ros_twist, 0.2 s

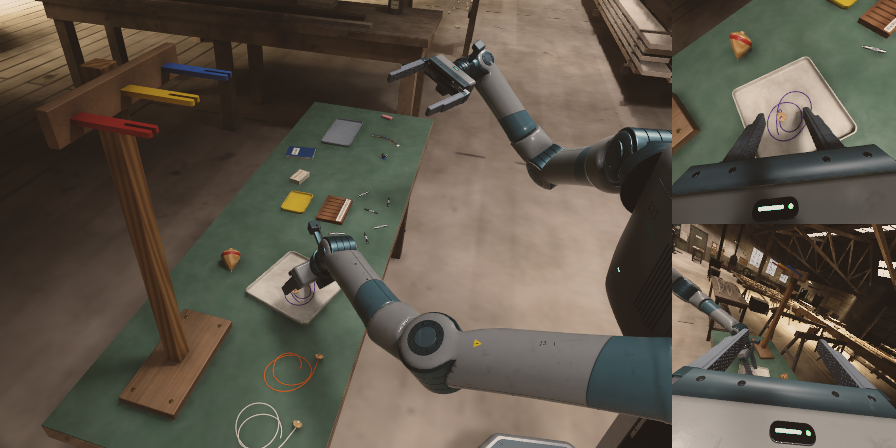R 496 -549 466, 69 72 -7, 70 -64 30, 128. L 731 -282 46, 41 -42 -81, -72 -70 0, 71. Camera 554 589 921, 8 -79 -61, -99 -12 3

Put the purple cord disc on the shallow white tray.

right_twist: {linear: {x: 0.000, y: 0.002, z: 0.001}, angular: {x: 0.00, y: 0.00, z: 0.00}}
right_gripper: {position: 0.128}
left_twist: {linear: {x: -0.098, y: 0.101, z: 0.193}, angular: {x: 0.01, y: 0.00, z: 0.00}}
left_gripper: {position: 0.103}
